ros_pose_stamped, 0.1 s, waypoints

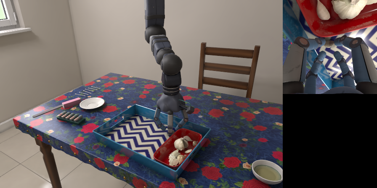R 173 -201 787, 0 0 -100, -92 -40 0, 35, tips 0 -26 147, 25 0 146, 0 26 146, -26 0 146. Base. Camera 474 -841 1263, -50 75 -42, 84 54 -5
pose: {position: {x: 0.1733, y: -0.2005, z: 0.7870}, orientation: {x: -0.836, y: 0.549, z: 0.000, w: 0.000}}
gripper: {position: 0.0352}
thumb: {thumb_x: 0.0000, thumb_y: -0.0255, thumb_z: 0.1468}
index: {index_x: 0.0251, index_y: -0.0001, index_z: 0.1461}
middle: {middle_x: -0.0003, middle_y: 0.0256, middle_z: 0.1462}
ring: {ring_x: -0.0255, ring_y: 0.0001, ring_z: 0.1464}
base: {forward: 0.0000, left: 0.0000, turn_left: 0.000}

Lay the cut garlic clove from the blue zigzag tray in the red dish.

pose: {position: {x: 0.1733, y: -0.2000, z: 0.7850}, orientation: {x: -0.838, y: 0.545, z: -0.001, w: -0.002}}
gripper: {position: 0.0353}
thumb: {thumb_x: 0.0000, thumb_y: -0.0253, thumb_z: 0.1466}
index: {index_x: 0.0254, index_y: 0.0000, index_z: 0.1460}
middle: {middle_x: -0.0003, middle_y: 0.0260, middle_z: 0.1462}
ring: {ring_x: -0.0256, ring_y: 0.0001, ring_z: 0.1462}
base: {forward: 0.0003, left: -0.0003, turn_left: 0.000}
